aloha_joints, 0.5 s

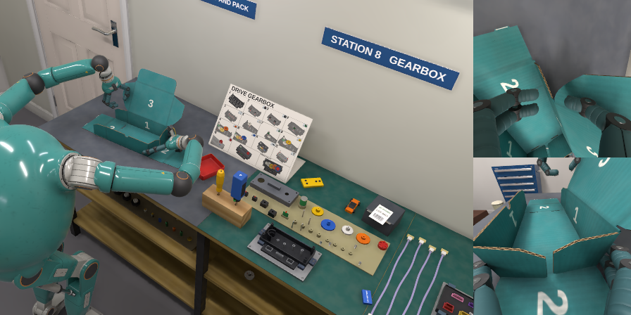R joints 69 70 -43 82 141 -60 7, 574 -181 30, 9 90 -42, 100 -9 1, 126, tips 0 -90 135, 12 81 141, -12 79 143. L joints 107 45 -52 81 -106 92 34, 645 70 113, 28 -15 -95, 88 -35 31, 35, tips 0 26 133, 12 -26 129, -12 -26 129. Torso joints 360. Base. Camera -694 -1099 1273, 71 29 -64, 44 -89 9
[1.873, 0.785, -0.907, 1.406, -1.846, 1.603, 0.594, 0.27, 0.000, 0.026, 0.133, 0.012, -0.026, 0.129, -0.012, -0.026, 0.129, 1.203, 1.226, -0.753, 1.433, 2.464, -1.048, 0.129, 1.00, 0.000, -0.090, 0.135, 0.012, 0.081, 0.141, -0.012, 0.079, 0.143, 0.360, 0.000, 0.000, 0.000]

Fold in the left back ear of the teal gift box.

[1.735, 0.969, -0.812, 1.701, -1.710, 1.613, 0.592, 0.37, 0.000, 0.033, 0.129, 0.012, -0.031, 0.131, -0.012, -0.031, 0.131, 1.204, 1.221, -0.755, 1.427, 2.461, -1.057, 0.120, 1.00, 0.000, -0.079, 0.142, 0.012, 0.066, 0.147, -0.012, 0.067, 0.148, 0.360, 0.000, 0.000, 0.000]
